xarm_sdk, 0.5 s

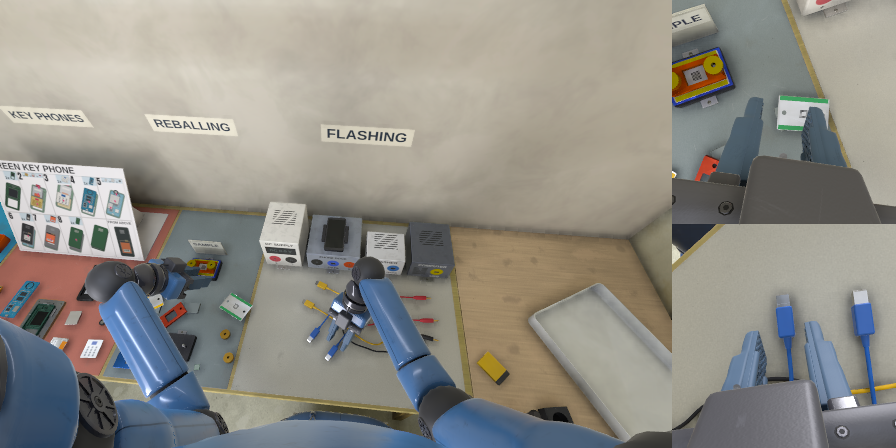R 347 23 47, -47 27 -84, 50 86 0, 33. L 430 379 178, 48 -28 -83, -50 -86 0, 33. Base. Camera 103 7 896, 59 5 -81, 9 -100 0
right.set_servo_cartesian([346.9, 23.1, 46.7, -179.8, -32.5, 149.7])
right.set_gripper_position(299)
left.set_servo_cartesian([430.1, 378.8, 177.7, 179.9, -34.1, -30.2])
left.set_gripper_position(301)
base.move(0.0, 0.0, 0.0)

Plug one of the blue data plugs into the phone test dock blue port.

right.set_servo_cartesian([333.7, 31.9, 25.1, -179.7, -32.5, 147.1])
left.set_servo_cartesian([430.0, 378.8, 177.7, 180.0, -34.2, -30.2])
base.move(0.1, 0.0, 0.0)
